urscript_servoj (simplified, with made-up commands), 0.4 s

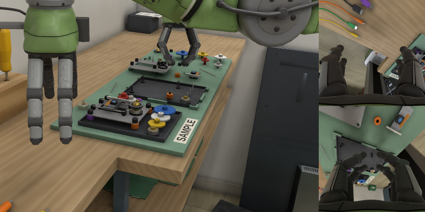R joints -1 -26 79 55 130 156 -88, 428 -123 84, -15 26 -96, -87 -49 0, 23, tips 18 -19 147, 18 20 147, -18 19 147, -18 -19 147. L joints 30 -19 88 45 116 153 -153, 434 404 143, 0 0 -100, 51 -86 0, 126, tips 18 74 147, 18 -74 147, -18 -74 147, -18 74 147. Torso joints 740. Base. Camera 121 814 374, 32 -86 -40, -92 -38 6
right: servoj([-0.0241, -0.4537, 1.3776, 0.9670, 2.2697, 2.7175, -1.5374])
right: rq_move(209)
right: set_thumb([0.018, -0.019, 0.147])
right: set_index([0.018, 0.020, 0.147])
right: set_middle([-0.018, 0.019, 0.147])
right: set_ring([-0.018, -0.019, 0.147])
left: servoj([0.5292, -0.3277, 1.5373, 0.7884, 2.0282, 2.6627, -2.6784])
left: rq_move(0)
left: set_thumb([0.018, 0.074, 0.147])
left: set_index([0.018, -0.074, 0.147])
left: set_middle([-0.018, -0.074, 0.147])
left: set_ring([-0.018, 0.074, 0.147])
set_torso([0.740])
set_base([0.000, 0.000, 0.0000])

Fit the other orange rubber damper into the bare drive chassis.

right: servoj([0.1082, -0.3470, 1.4099, 0.6646, 2.3184, 2.5974, -1.8552])
right: set_ring([-0.018, -0.020, 0.146])
left: servoj([0.5297, -0.3238, 1.5044, 0.8174, 2.0275, 2.6629, -2.6794])
set_torso([0.745])
